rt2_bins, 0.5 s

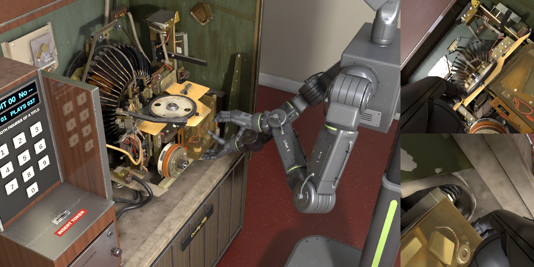R 613 3 100, 96 20 21, 20 6 -98, 81, tips 12 -16 101, 17 88 105, 3 90 105, -11 90 102, -24 88 86. L 468 113 283, 60 9 -79, -79 0 -61, 81, tips 13 11 103, 18 -89 104, 3 -90 106, -10 -90 102, -23 -88 86. Camera -134 1374 1221, 40 -72 -57, -87 -49 0

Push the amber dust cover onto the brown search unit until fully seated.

0 95 120 121 128 128 128 76 128 130 128 128 128 128 128 128 128 128 128 128 128 128 128 130 128 127 128 128 128 0 128 128 128 128 128 128 128 128 128 128 128 128 128 128 128
